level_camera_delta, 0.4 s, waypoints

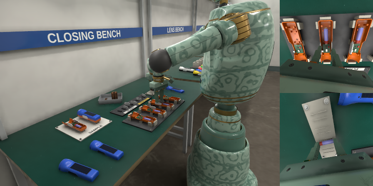R 85 424 1219, 0 100 -1, 81 0 -58, 45. L 97 399 943, 2 100 2, -77 3 -64, 31. Base. Camera 452, -2 35 94, 100 5 0

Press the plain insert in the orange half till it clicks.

R498500500500500500492 L500497499498500501501 B500500500
